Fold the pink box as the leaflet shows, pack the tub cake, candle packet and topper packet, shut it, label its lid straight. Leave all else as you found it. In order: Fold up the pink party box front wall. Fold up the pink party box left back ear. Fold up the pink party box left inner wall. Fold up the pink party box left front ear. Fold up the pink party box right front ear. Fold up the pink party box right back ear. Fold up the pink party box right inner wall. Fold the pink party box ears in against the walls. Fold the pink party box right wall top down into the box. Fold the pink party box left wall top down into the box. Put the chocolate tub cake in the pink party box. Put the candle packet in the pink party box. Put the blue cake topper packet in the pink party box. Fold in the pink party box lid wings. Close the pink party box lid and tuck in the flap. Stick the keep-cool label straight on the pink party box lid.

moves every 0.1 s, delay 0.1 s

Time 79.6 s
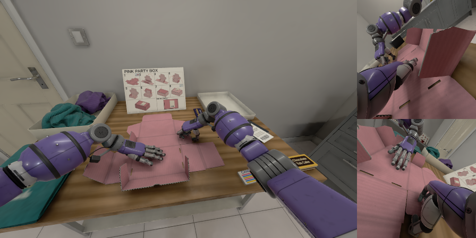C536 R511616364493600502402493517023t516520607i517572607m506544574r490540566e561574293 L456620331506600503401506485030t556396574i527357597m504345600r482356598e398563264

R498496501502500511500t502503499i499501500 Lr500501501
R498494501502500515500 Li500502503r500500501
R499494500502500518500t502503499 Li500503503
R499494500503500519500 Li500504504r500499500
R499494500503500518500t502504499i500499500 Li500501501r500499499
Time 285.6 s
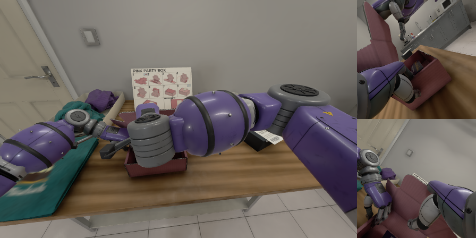C536 R472564330486587548477450584052t515514624i521582626m504580626r488579622e558533306 L448603335527596507404528496003t515460623i521442625m508443626r488443622e398563264

R501488495494500498500m500491498r499499500 Lt506461477i498526487m496516492
R500479491494499498500r500502500
R500474487492499497500i500488498m500498499e496479499
R501472484490499497500i500491498m500503500
R501480481490500497500i501493499m500507501
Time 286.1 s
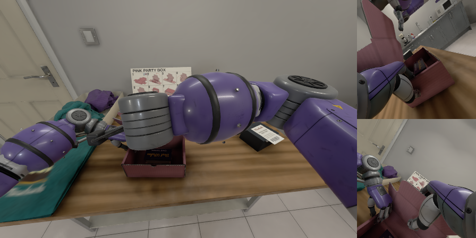C536 R473555325490592537476461589043t515514624i520573625m504572624r488579622e556526305 L449603336528596505404528496003t514460623i521443625m509442627r488440623e398563264

R502493479492500497500i501495499m500507501
R501508479i501496499e495494500
R501521480502499500500i500495499e497495500
R501530485507499502500i500494499e495504501 Le502498504
R501536491511500503500e493515502
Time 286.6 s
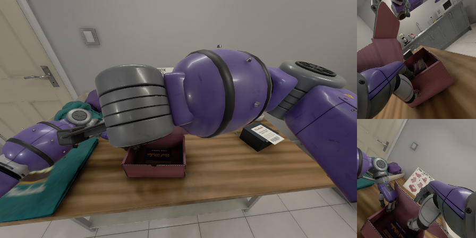C536 R474555315491595531475467591049t515514624i521577625m504579625r488580622e554522305 L449602335528596505404528496003t513460623i521443625m509442627r488440623e398563264

R500537499512500503500i500494500e492520502
R499538505514500503500e492523502
R498534512514500503500i500504501m500497501e493521501 Lt509462477i498525488m496517491r501512495
R497531517513500503500i500507501e494519500
R498521516510500502500m500498501e497513500
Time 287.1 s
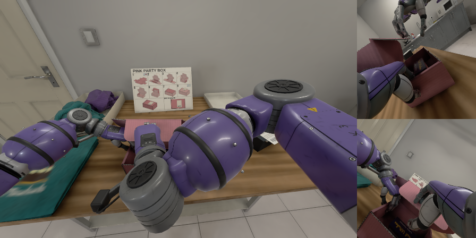C536 R474573315485583554478444580047t515514624i521573625m504580625r488580622e551532306 L449603336528596504404528495003t514460623i521443625m507442627r488440623e398562265

R498510509e499506500
Ri500502500e500501500 Li498525487m501518490r501510496
R499501501500500500500m500501499
R500501501
Rm500501500
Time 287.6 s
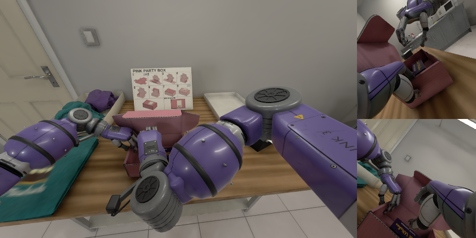C536 R473578319484577561479437575050t515514624i521579626m504578626r488580622e550536306 L449603336528596502404528495003t514460623i521443626m504442627r488441622e399562266

hold
hold
R518499505495498506500t500495501i500505500m500505500r500506500
R537497509490496512500t500489501i500511500m500511500r500511500e568494491 L498508499
R547495511488495515500t500490500e583492480 L499509499
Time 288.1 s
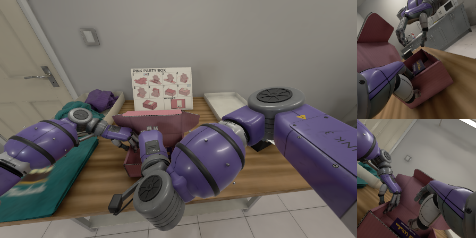C536 R476578320481579559480438576053t515513624i521581626m504581625r488581622e555536306 L449603336528596502404528495003t514460623i521442626m504442626r488441622e399562266

R544495510488494514500e583494469
R543496511488494514500e581493459 L499510499t507462477i498526487r500508497
R543497511488495514500 L499511499
R543497511488495515500 Lt507461477m501516492
R541498512489495515500 L499511500
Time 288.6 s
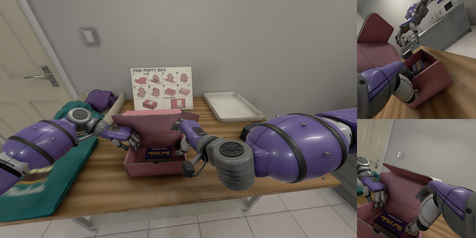C536 R499575324454581537487452587072t515503624i521590626m504590625r488590622e598532287 L449602336528596502404528495003t514460623i521443626m504442626r487441622e399562265

R540500514490496515500e538501449
R540502515490497516500
R539502516490497516500
R539503517490497516500
R539502516490497516500
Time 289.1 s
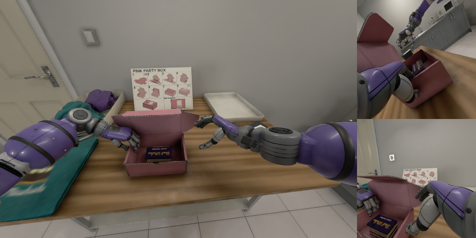C536 R521575331430569519493467594072t515503624i521590626m504590625r488590622e618534261 L448603336528596503404528495003t514460623i521442626m504442627r487441622e399562266

R537502518490497516500
R522500528493498516500
R504501539495498514500
R492503547496497512500
R485501552497498512500
